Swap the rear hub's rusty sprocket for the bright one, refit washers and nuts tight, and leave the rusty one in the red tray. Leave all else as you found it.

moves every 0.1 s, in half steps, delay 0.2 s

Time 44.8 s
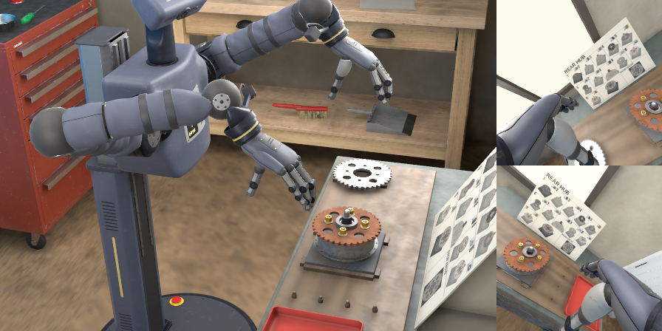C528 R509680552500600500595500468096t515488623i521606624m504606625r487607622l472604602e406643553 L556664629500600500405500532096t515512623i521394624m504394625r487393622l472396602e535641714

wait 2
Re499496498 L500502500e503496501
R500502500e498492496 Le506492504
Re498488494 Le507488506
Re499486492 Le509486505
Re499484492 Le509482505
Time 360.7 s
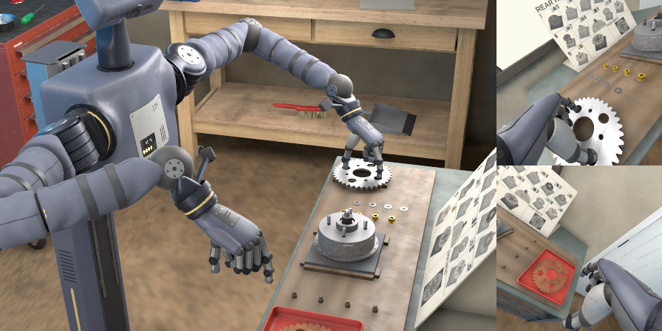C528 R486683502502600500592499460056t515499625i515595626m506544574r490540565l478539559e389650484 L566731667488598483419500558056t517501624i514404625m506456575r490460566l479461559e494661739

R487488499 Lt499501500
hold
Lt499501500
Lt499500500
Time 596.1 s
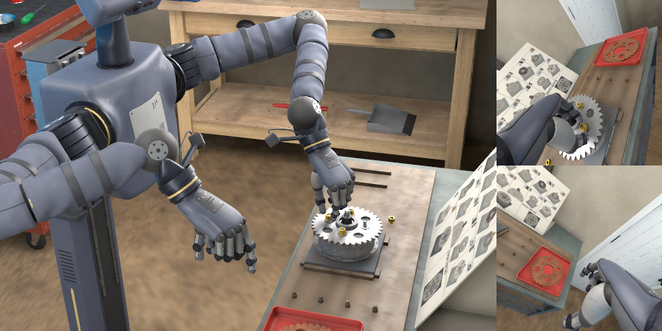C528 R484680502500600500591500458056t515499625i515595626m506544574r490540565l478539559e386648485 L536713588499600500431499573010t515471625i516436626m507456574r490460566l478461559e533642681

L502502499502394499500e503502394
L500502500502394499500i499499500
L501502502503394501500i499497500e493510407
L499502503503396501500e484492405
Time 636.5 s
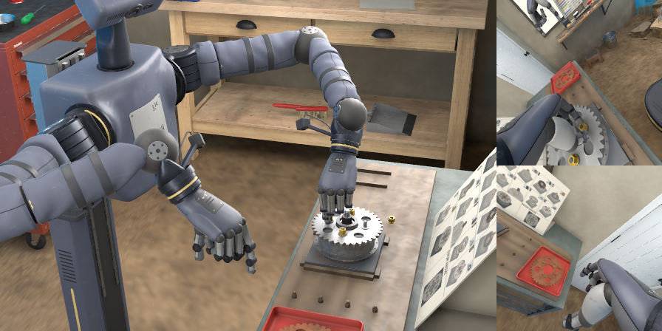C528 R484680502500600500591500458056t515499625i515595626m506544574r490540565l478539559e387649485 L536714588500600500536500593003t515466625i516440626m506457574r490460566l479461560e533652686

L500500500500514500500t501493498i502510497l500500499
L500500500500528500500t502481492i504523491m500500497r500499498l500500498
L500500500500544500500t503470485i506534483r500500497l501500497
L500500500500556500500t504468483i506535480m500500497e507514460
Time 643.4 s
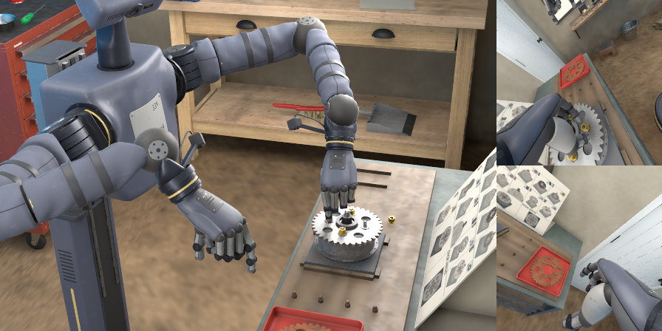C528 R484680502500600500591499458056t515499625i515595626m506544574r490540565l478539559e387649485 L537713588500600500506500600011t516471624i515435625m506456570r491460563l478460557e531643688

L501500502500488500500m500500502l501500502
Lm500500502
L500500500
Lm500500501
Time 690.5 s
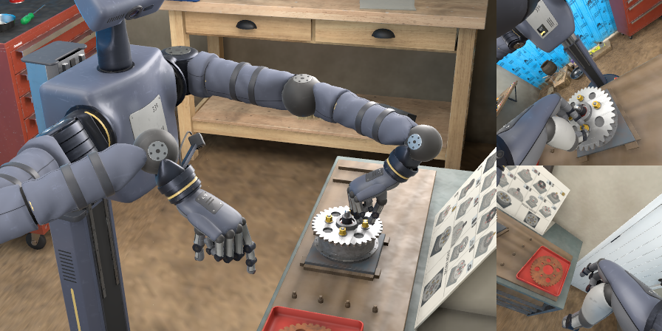C528 R484680502500600500591500458056t515499625i515595626m506544574r490540565l478539559e387650485 L555713580499600500599501486003t517466624i516443625m507455563r490458557l478458551e525660627

L501498502499434498500t500504500i500497500e541494591
L502500504500412500500
L501500502498402501500i499497500m500500502r500500502l500501501e535496629
L500502500498398501500t499500500m500501507r499501504l500501503
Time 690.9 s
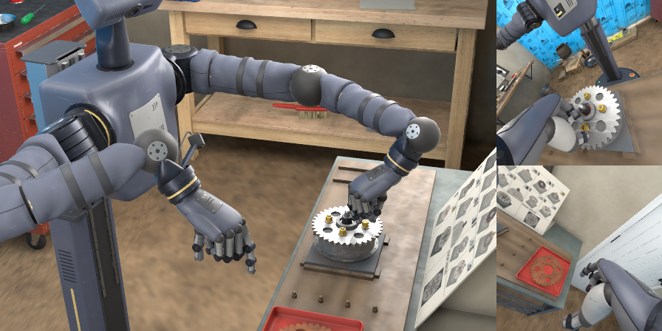C528 R484680502500600500591500458056t515499625i515595626m506544574r490540565l478539559e386648485 L555713581501600501592499539009t517470625i516438626m507456563r491459557l478458551e532659645

L499498498498398501500l500501503
L499496498497398499500r500502503e503476605
L498498501497402499500t499500500m499500504r500501503l501502503
L498498501497410499500m499499503r500500502l501502503e493450561
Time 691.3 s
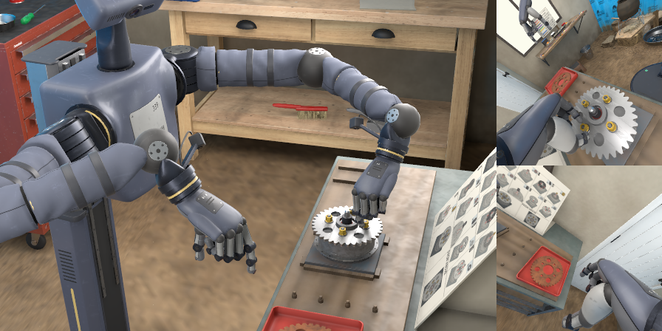C528 R484680502500600500591500458056t515499625i515595626m506544574r490540565l478539559e387649485 L555713581500600501540498592009t516470625i516437625m507457569r490461561l478459554e535657669

L498500501498418501500i500499500m500500502r500500502l500501502e491432534
L499500498498428501500t499500500m500500502r500500502l500500502
L499500498497436499500m500500502r500500502
L500498500497452499500m500500502l501500502
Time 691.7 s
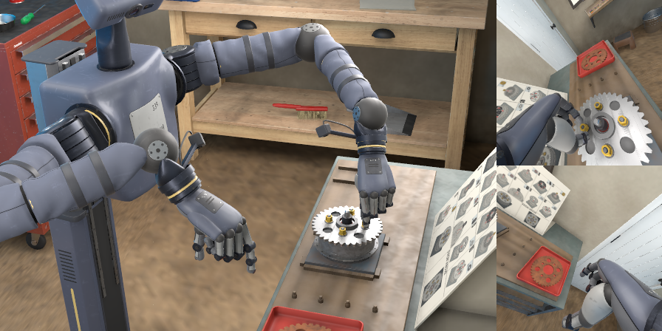C528 R484680502500600500591500458056t515499625i515595626m506544574r490540565l478539559e387649485 L555713581500600501483499599009t515470625i516436626m506457573r490461564l478461557e533644678

L500498500500468500500r500499501
L500500500501482502500r500499501l500500502e495476489
hold
Ll500500501
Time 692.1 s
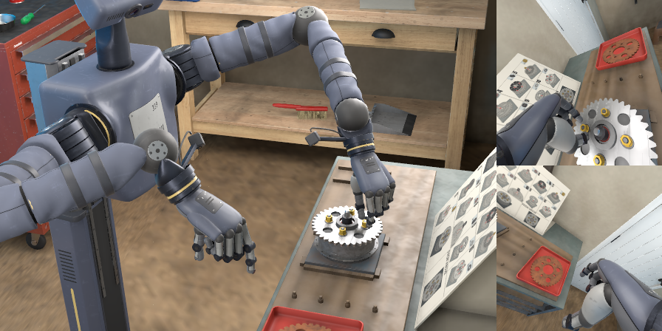C528 R484680502500600500591500458056t515499625i515595626m506544574r490540565l478539559e387649485 L555712581500600500463500593009t515470625i516435626m506457574r490460566l479461559e532635676

hold
Lt500495500i500504500
L500502500i500505500
L500506500500502500500t500495500i500505500
Lt500495500i500506500
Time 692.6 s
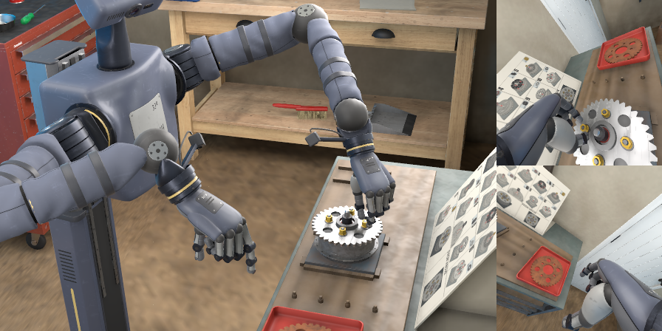C528 R484680502500600500591500458056t515499625i515595626m506544574r490540565l478539559e387649485 L555713581500600500463500593006t515468625i516437626m506457574r490460566l479461559e532635676

L500502500500506500500t500500499i501506500
L500500500499526498500t500496499i500504499e508540514
L500502500500548500500t501490497i502508497m500500498r500500498l500500499
L501502502500564500500t501484495i502512495m500500497r500500497l501500497e512576508
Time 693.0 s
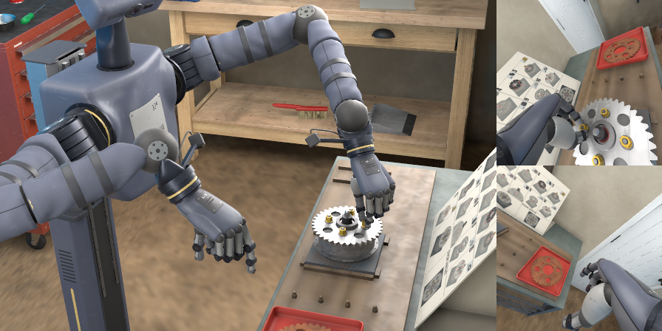C528 R483680502500600500591500458056t515499625i515595626m506544574r490540565l478539559e387649485 L555713580500600500471500596003t515467625i516442626m506457574r490460566l479461559e532639677

L501500502500572500500t501484495i502513495m500500497
L501500502500578500500t501484495i502514495m500500497r500500497l501499497
L500500500500592500500i503515494m500500497r500500497l501499498
L500500500500604500500m500500497l500500498
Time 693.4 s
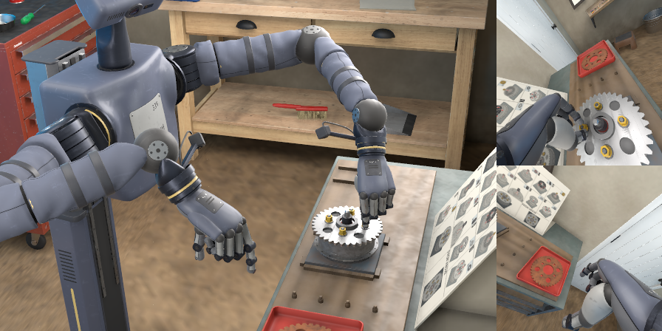C528 R484680502500600500591500458056t515499625i515595626m506544574r490540565l478539559e387649485 L555713581500600500523500597000t515464624i516441626m506457571r490460563l479461556e535654676

L500500500500608500500m500500497r500500497l500500498e499518390
L500500500500608500500
L500500500501608497500m500500497r500499497l500499498
L500500500502604499500
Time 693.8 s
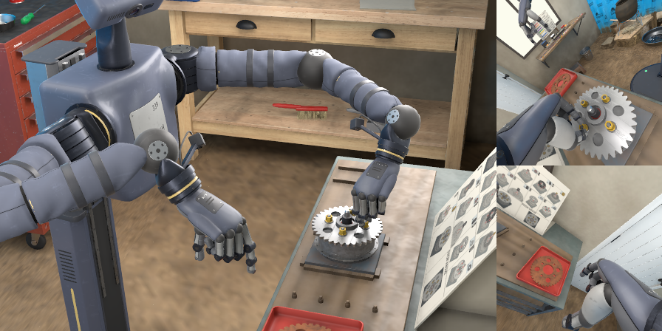C528 R484681502500600500591500458056t515499625i515595626m506544574r490540565l478539559e387650485 L555714581500600500579500561000t514464624i517442625m507456568r490460560l479460554e534660655

L500500500502588499500t503485495m500500497r500499498l500499498
L500498500504566498500
L498498501503536497500
Li502514495m500499499r499499499l500499499
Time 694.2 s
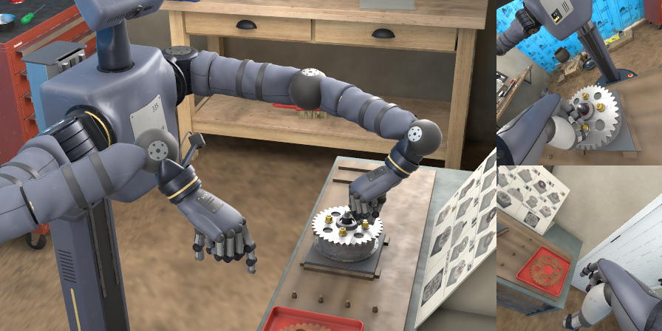C528 R484680502500600500591500458056t515499625i515595626m506544574r490540565l478539559e387650485 L555713580499600499600501496000t516465625i517442625m507456564r490459557l479459552e526661629

hold
hold
L501496502t499489497i501509497
L501494502503496497500t500497499i500503499
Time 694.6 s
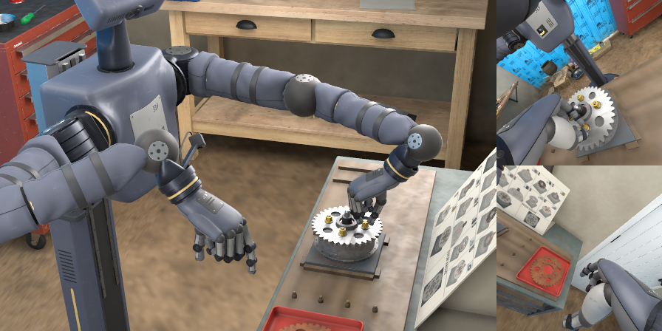C528 R484680502500600500591500458056t515499625i515595626m506544574r490540565l478539559e387650485 L555713580499600499599501486001t517465625i516443625m507455563r490458556l478458551e525661628

L501494502501476497500t500501500i500499500e514488529
Re500496500 L503496501501450497500t500502500i500498500
L503500503501424497500t500503500i500497500e539496603
L502502504500408500500t501505500i500496500
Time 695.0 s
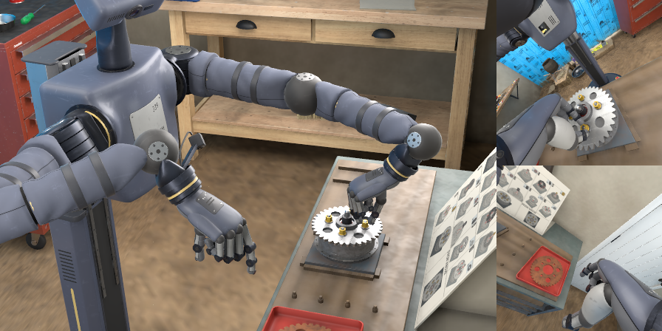C528 R484680502501600500591499458056t515499625i515595626m506544574r490540565l478539559e387649485 L555712580500600500600500504003t517466625i516441625m507455563r490458556l478458551e529660635

L503496501498400501500t501503500i500496500e531492630
L501500502498398501500
L498498501499396498500t499501500i499499500m500502504r500501504l500500503
L498498501499398498500m500503505l501502505e501470600
